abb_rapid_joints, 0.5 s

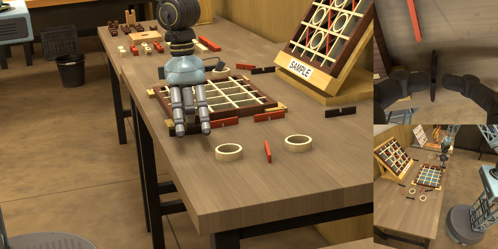R joints 34 49 -11 110 13 19 50, 508 -436 31, -1 -8 -100, -22 -97 9, 14, tips 0 -20 158, 30 123 159, 0 17 160, -30 125 157. Torso joints 624. Camera 142 -1736 508, 25 91 -34, 95 -30 -9
MoveAbsJ [33.5,49.4,-11.0,109.8,12.6,19.2,50.2], vmax, fine, tool0;
g_MoveTo 14.0;
Set_thumb [0.0,-19.8,158.1];
Set_index [30.3,123.1,158.5];
Set_middle [0.0,17.5,160.1];
Set_ring [-30.3,124.6,156.7];
Set_torso [623.5];

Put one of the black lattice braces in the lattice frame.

MoveAbsJ [33.8,50.4,-10.7,109.6,12.8,18.3,50.1], vmax, fine, tool0;
g_MoveTo 2.3;
Set_thumb [0.0,-13.4,158.1];
Set_index [30.3,125.0,156.6];
Set_middle [0.0,10.9,160.1];
Set_ring [-30.3,124.5,156.8];
